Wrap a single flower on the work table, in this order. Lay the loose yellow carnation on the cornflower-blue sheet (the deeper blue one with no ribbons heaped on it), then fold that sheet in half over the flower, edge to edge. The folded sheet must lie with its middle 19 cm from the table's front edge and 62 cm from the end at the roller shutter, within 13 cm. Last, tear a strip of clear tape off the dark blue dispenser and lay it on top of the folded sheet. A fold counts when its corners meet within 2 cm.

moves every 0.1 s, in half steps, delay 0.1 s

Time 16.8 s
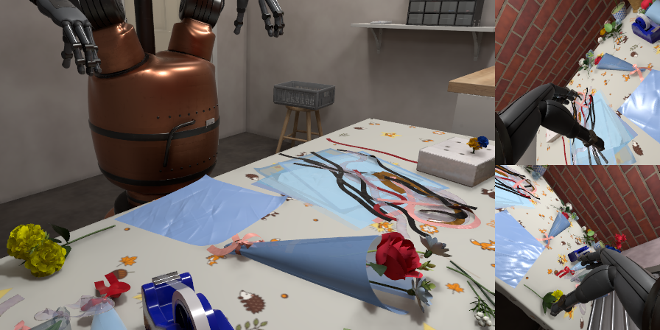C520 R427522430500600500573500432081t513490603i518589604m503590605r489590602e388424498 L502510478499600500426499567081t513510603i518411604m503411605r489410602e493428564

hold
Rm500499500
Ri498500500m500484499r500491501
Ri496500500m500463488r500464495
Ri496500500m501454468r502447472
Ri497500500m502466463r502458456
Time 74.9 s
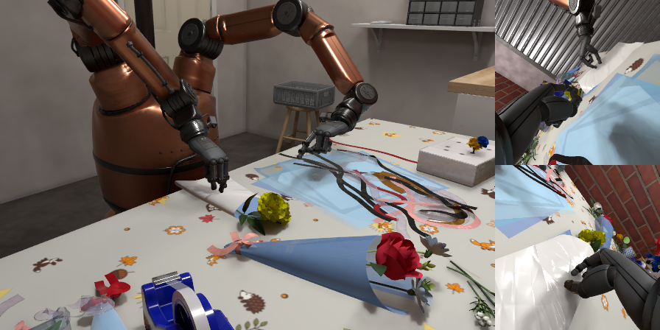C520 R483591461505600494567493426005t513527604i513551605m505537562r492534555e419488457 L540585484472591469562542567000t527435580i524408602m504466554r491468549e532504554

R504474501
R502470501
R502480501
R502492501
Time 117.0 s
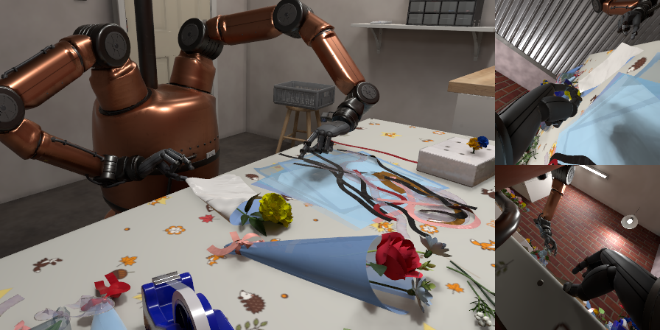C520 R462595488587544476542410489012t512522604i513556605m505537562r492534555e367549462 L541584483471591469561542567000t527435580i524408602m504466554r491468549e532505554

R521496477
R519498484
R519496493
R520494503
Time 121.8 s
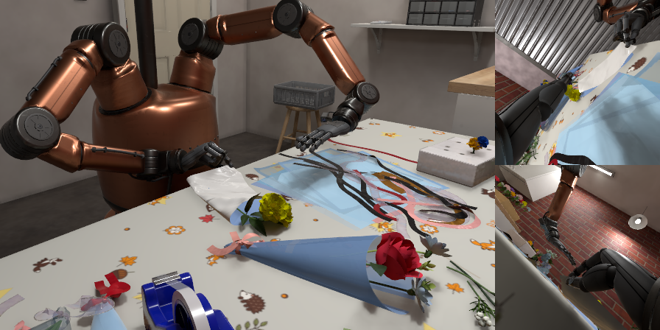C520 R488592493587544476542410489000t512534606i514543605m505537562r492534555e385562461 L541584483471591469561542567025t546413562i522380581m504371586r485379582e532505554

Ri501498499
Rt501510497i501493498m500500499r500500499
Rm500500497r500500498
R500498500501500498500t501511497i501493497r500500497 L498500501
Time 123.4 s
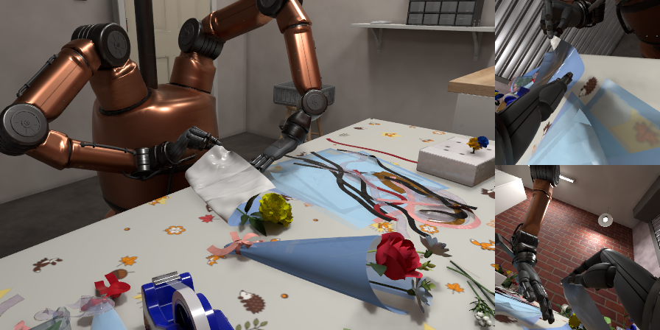C520 R481577490596520481515404475000t512536605i514543605m506537557r492535551e378560462 L513602491493600495579508561025t546413562i522380581m504371586r485379582e520494543

L495512496
hold
hold
hold
L500500500
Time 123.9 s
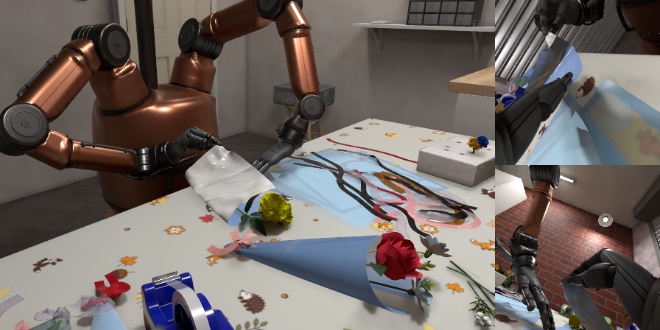C520 R481577490596520481515404475000t512536605i514543605m506537557r492535551e378560462 L512603490493600495579509561025t546413562i522380581m504371586r485379582e520495542

hold
L499502502
hold
L500502500
L502502501
L501504502
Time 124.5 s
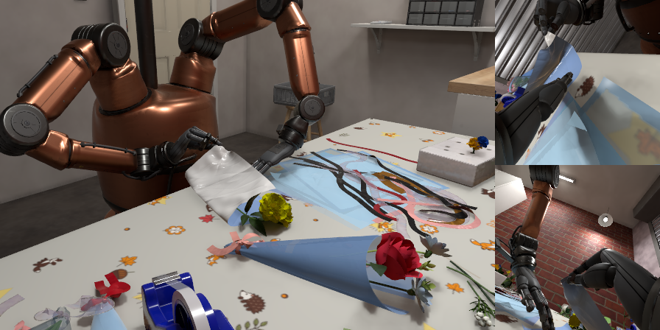C520 R481577490596520481515404475000t512536605i514543605m506537557r492535551e378560462 L512604491493600495579509561025t546413562i522380581m504371585r485379582e521496542

hold
Lm500501502
hold
Lm500502503
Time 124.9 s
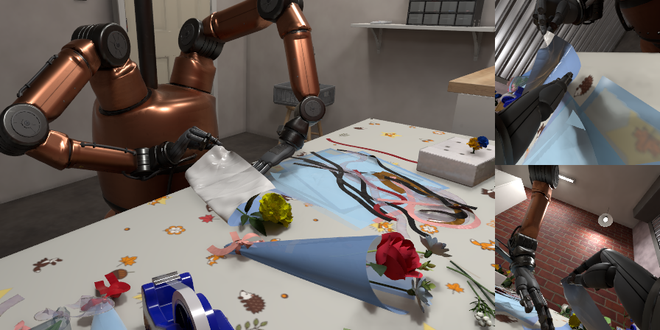C520 R481577490596520481515404475000t512536605i514543605m506537557r492535551e378560462 L512604491493600495579509561026t546413562i522380581m504370584r485379582e521496543

Lm500503503
Lm500504504
L500502500m500503503
Lm500502502
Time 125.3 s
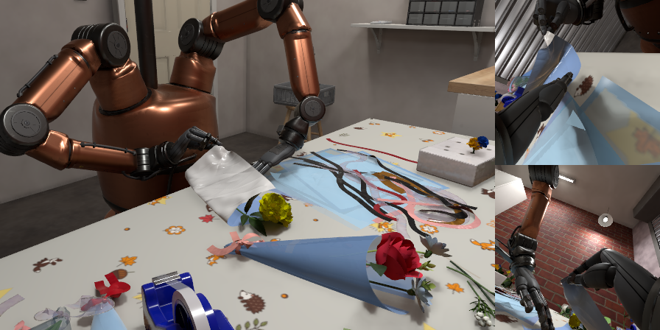C520 R481577490596520481515404475000t512536605i514543605m506537557r492535551e378560462 L512604491493600494579509560025t546413562i522380581m503370585r485379582e521496543

R499498502 L499504502m500503503
R497498503500498500500 L497502503501498498500
R495500503 L496502505501496498500
R495500505500496500500 L494502507501496498500m501503504
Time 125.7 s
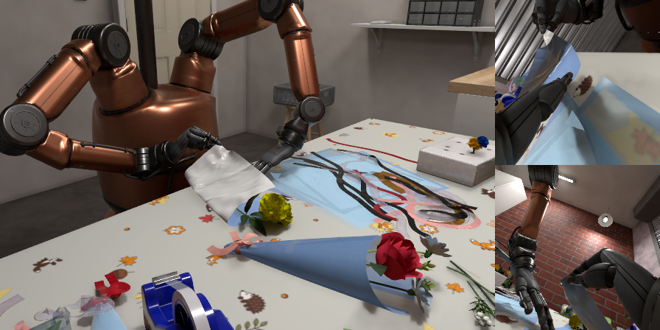C520 R481577490596520482515404475000t512536605i514543605m506537557r492535551e378560462 L512604491493600494578509561025t546413562i522380581m503370584r485379582e521496543

R492500506500494500500 L492502508500496500500
R492500506500494500500 L489502511502494501500m502504505
R492500506500494500500 L491500510502494499500m502505505
R495500505 L492500508501496498500m503505505
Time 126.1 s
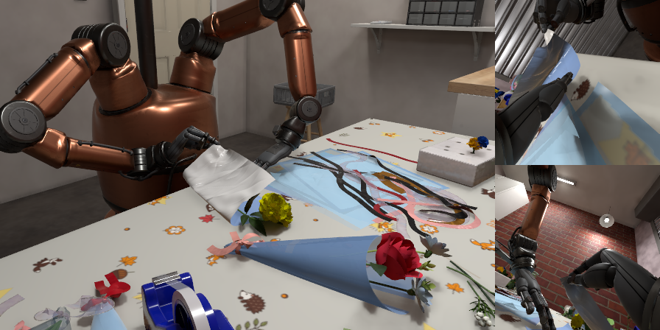C520 R479577491597520486516404475000t512536605i514543605m506537557r492535551e377558461 L510604493493600494576510565025t546413562i522380581m502370584r485379582e523495545

R497498503500496500500 L496502507501498498500m503505505
R498498501 L499502504m503505505
hold
Lm502505506
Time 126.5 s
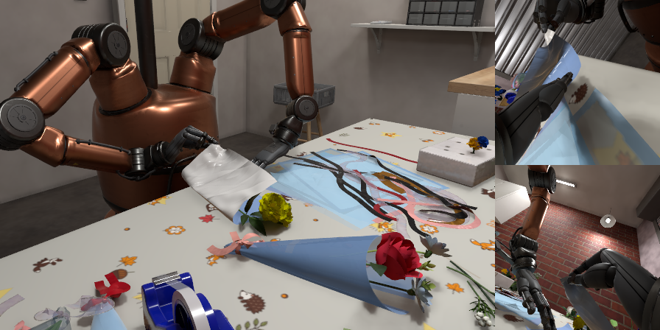C520 R479577492597520488517404476000t512536605i514543605m506537557r492535551e377557461 L509604494493600493575510566025t546413562i522380581m504371585r485379582e523494546

hold
hold
R510508503496502507500 Lm501505506
R519516505492502512500
R526524505489502516500
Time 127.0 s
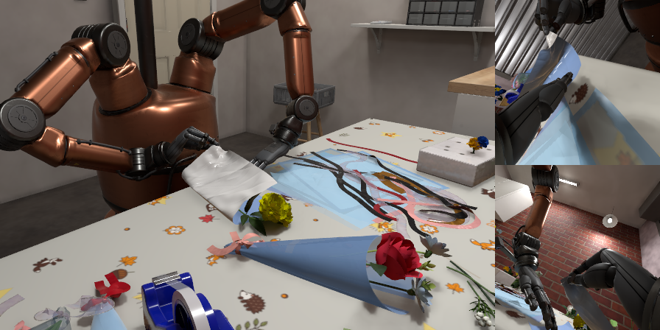C520 R480579492596523487520405478000t512536605i514543605m506537557r492535551e378557461 L509604494493600493575510566025t546413562i522380581m504371585r485379582e523494546

R528528504488500520500 Lm501504504
R526530503491500518500
R522530502491500516500
R518528503492500514500 Lm501505505
